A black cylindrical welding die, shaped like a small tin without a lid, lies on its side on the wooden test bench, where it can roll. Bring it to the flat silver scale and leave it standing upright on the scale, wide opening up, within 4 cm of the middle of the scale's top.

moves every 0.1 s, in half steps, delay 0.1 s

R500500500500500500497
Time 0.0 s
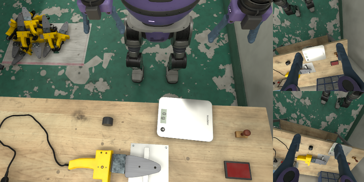C568 R464616352500600500600500494100e396573393 L560617339500600500600500494100e628574380

R498508491498500499500
R496520476496500501494
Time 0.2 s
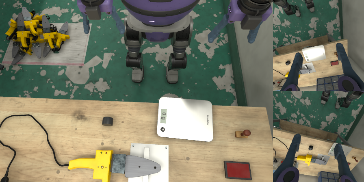C568 R464617351500600499600500494100e396573393 L560617340500600500600500494100e628574380

R492536454489500501500
R490554433485500502500
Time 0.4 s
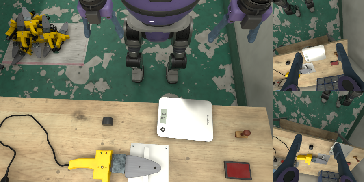C568 R463621347500600496600500494094e396575392 L560617340500600500600500494100e628574380

R487566421481500501500
R488568419479500500495
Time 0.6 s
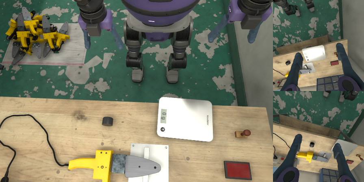C568 R462626340499600492600500494094e397577391 L560617340500600500600500494100e628574380

R488570419479500502500
R487572421477500502497e508528488
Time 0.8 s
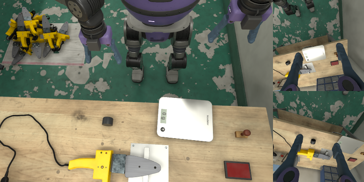C568 R460636329499598482600500494089e398582388 L560617340500600500600500494100e628574380

R489574422475500501500
R489574424473500501497
